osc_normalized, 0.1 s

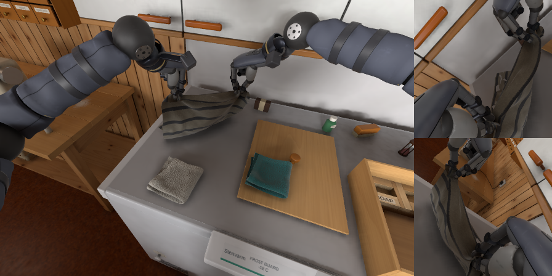R 660 -75 234, 14 3 -99, 52 85 10, 0, tips 16 40 125, 25 50 125, 6 48 126, -10 43 56, -22 42 51. L 621 114 239, 13 2 -99, -91 39 -11, 0, tips 14 -37 125, 24 -49 125, 6 -49 126, -10 -43 56, -22 -42 51. Base. Head 0 45. Camera 132 33 541, 71 -2 -71, 0 -100 2

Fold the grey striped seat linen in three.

[0.015, 0.003, 0.104, -0.002, -0.020, -0.099, 1.00, 0.000, 0.000, 0.000, 0.000, 0.000, 0.000, 0.000, 0.000, 0.000, 0.000, 0.000, 0.000, 0.000, 0.000, 0.000, 0.050, 0.021, 0.097, 0.001, -0.023, -0.068, 1.00, 0.000, 0.000, 0.000, 0.000, 0.000, 0.000, 0.000, 0.000, 0.000, 0.000, 0.000, 0.000, 0.000, 0.000, 0.000, 0.000, 0.000, 0.000, 0.000, 0.000]
